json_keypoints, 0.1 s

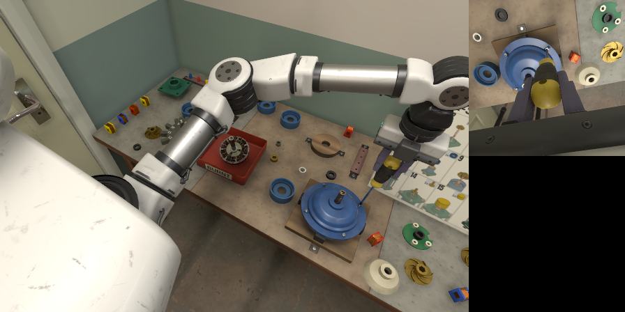R 672 -369 1027, 0 1 -100, -1 -100 -1, 30. Base. Camera 199 -266 1499, 54 34 -77, 53 -85 -1
{"arm": {"points": [672.0, -370.0, 1147.1, 671.8, -343.9, 1027.3, 671.2, -393.8, 1026.9]}, "base": [0.0, 0.0, 0.000]}

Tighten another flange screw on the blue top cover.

{"arm": {"points": [673.4, -367.7, 1142.1, 682.9, -349.6, 1022.2, 662.3, -384.2, 1022.1]}, "base": [0.0, 0.2, 0.000]}
